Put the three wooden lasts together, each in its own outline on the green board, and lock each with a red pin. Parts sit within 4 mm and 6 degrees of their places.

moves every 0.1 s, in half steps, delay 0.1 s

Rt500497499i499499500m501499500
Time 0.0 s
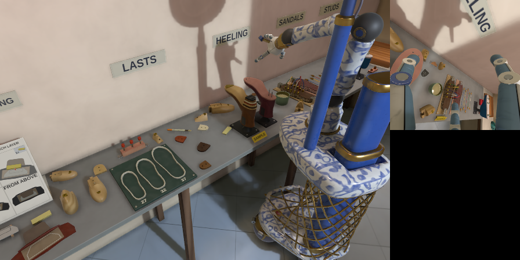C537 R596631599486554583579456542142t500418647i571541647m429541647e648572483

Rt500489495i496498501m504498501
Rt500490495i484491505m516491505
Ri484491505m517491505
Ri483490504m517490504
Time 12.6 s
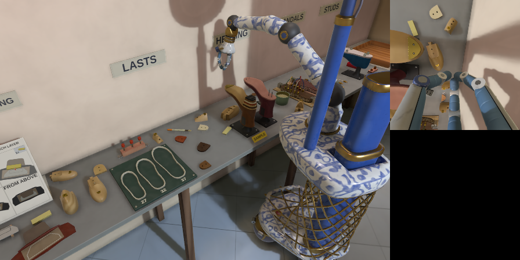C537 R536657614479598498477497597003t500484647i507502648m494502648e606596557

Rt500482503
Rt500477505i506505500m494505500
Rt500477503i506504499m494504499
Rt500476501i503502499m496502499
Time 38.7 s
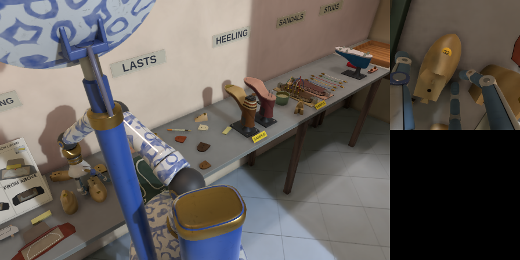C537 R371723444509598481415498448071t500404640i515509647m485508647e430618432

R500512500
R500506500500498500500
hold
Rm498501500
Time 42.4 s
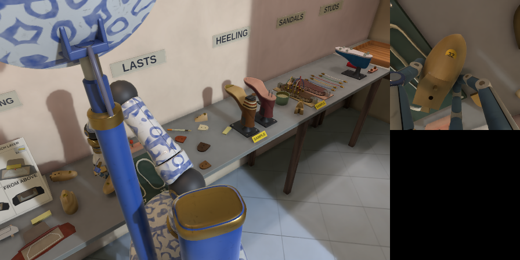C537 R397714457502600495414505551043t500431645i505509645m494508646e442597425

R544500521508568502500
R543500522508568502500
R543502522509566504500
R544502521507566505500
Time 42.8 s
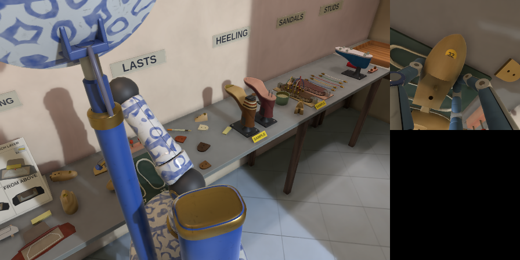C537 R407715462499600502457497590043t500431645i505509645m494508646e444592421

R544500521506566506500
R544500521507566508500
R545500522507566508500
R548502523505566509500
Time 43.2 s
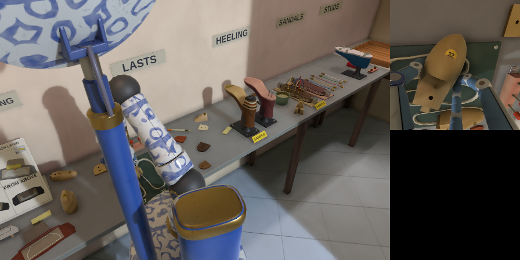C537 R415716466496600507500493600043t500431645i505509645m494508646e446590420

R548502523503566510500
R551502524504566511500
R552502523504564511500
R551502524503558512500
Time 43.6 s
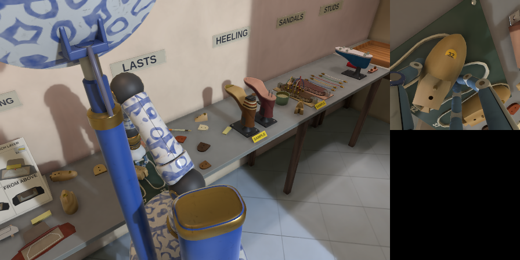C537 R426716471493599514549492587043t500431645i505509645m494508646e449588420

R548502523502552511500
R545502522502544511500
R541500518501534509500
R534500515500526507500
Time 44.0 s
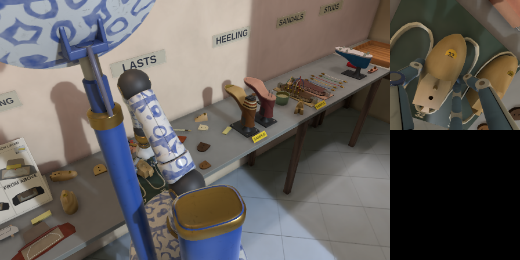C537 R436717477490598518578496562043t500431645i505509645m494508646e454587423

R528500512500520504500
R516500507501510502500
hold
hold
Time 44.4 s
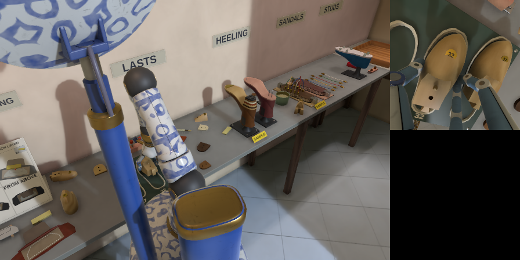C537 R441717479490598520585498552043t500431645i505509645m494508646e458587425

hold
R495506503499502503500
R492514507
R494518506499502503500
R497518502
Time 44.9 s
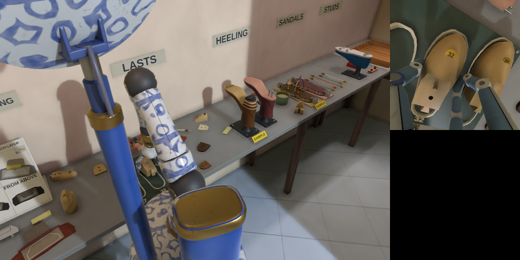C537 R440719480489597519586499551043t500431645i505509645m494508646e458589428

R498516501
R500512500
hold
hold
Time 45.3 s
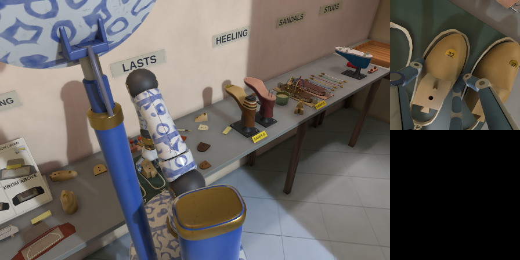C537 R440722480489597520586500551043t500431645i505509645m494508645e458590430

R500504500t500510502i491489491m509490492
Rt500502503i510500501m491500501
Rt500506504
Rt500509505m490501503
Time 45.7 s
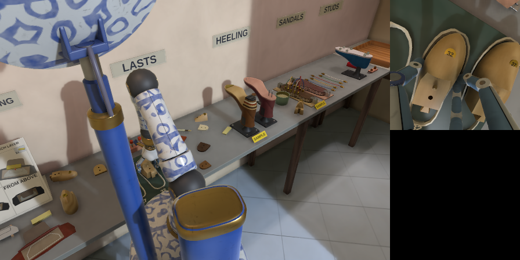C537 R440723480489597520586500551045t500429646i507508645m494508644e458590430

Rt500507504i509501502m484501504
Rt500502503i509500502m480499505
Rt500494499i508499501m478498505
Rt500484495i500499500m478498505
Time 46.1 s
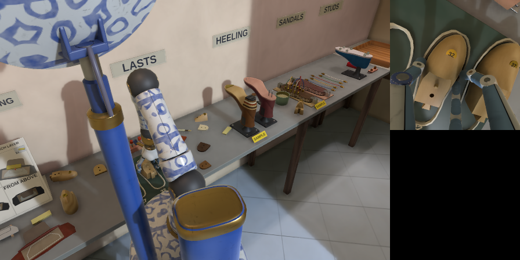C537 R439722480488597519586501551054t500430650i518509647m488509645e458590431

R501506497t500477490i496500499m480498504
Rt500480491i494500499m481500504
Rt500491496m484503504
Rt500501501m488505504
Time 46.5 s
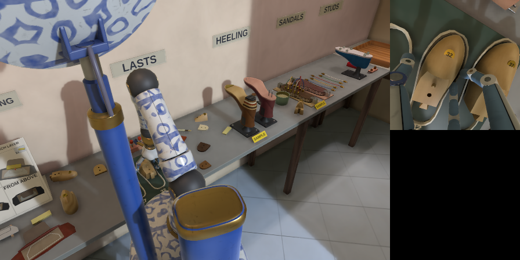C537 R440722481488597520586500551069t500408641i517509647m484505645e458590430

R500504496t500505503m493506504
R501492497m497507504
R502478499m500508503
R503458501m504507503
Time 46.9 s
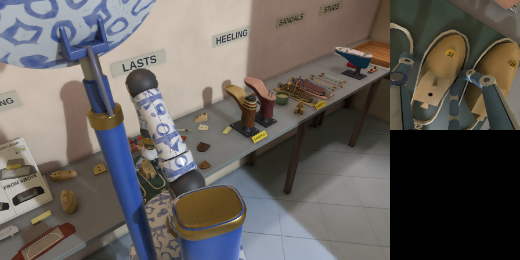C537 R439721480488597519586500551069t500410643i515508647m482508646e458590429

R503446501t500502501m504500500
R503446501t500504502m502496499
R501454502t500504502m501495498
R501464502t500503502
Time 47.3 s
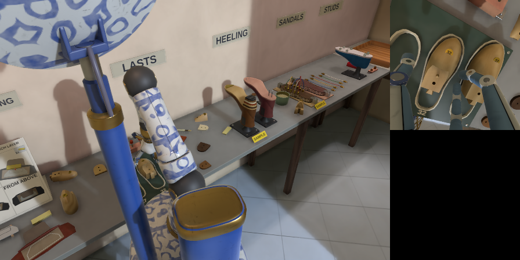C537 R440711480488597520586500551067t500412644i515508647m485512648e459584422

R500474500t500502501m500498499
R500486500
hold
hold
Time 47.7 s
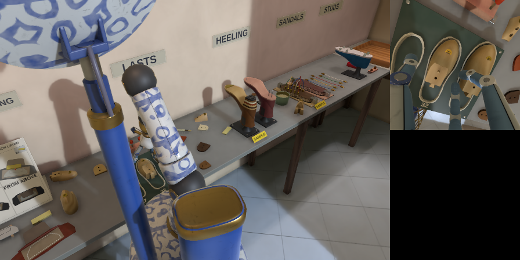C537 R440705480488597519586500551063t500415646i515508647m485509647e459582418

hold
B501502500
B504508500
B506511500
B505508500
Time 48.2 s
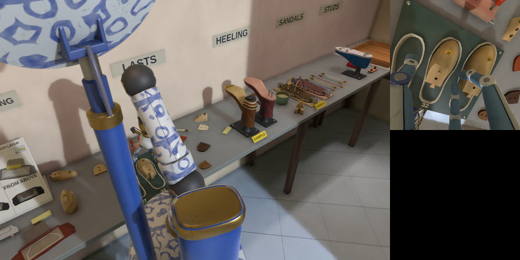C537 R439705480488597519586500551063t500415646i515508647m485509647e458582418

hold
hold
hold
hold
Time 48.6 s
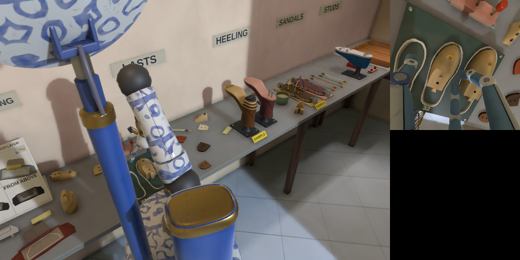C537 R437705481488597519586500551063t500415646i515508647m485509647e455582419

hold
R485502497502490499500
R466504494501478497500
R454504492501466495500
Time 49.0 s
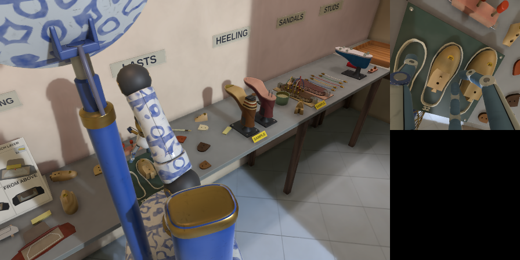C537 R435705481488597520584500554063t500415646i515508647m485509647e455582419

R449504492503456494500
R442506492504448495500
R439506491504440495500
R438506492506434494500
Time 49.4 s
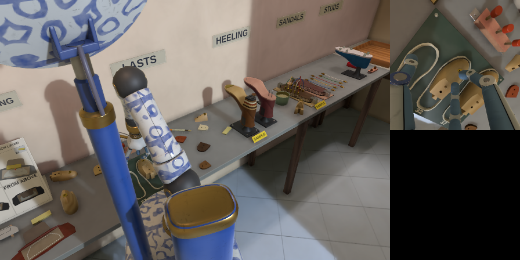C537 R424707479487598517563495577063t500415646i515508647m485509647e452584420

R439506491506432494500
R444506491506432494500
R447506492506432494500
R449506492507432496500
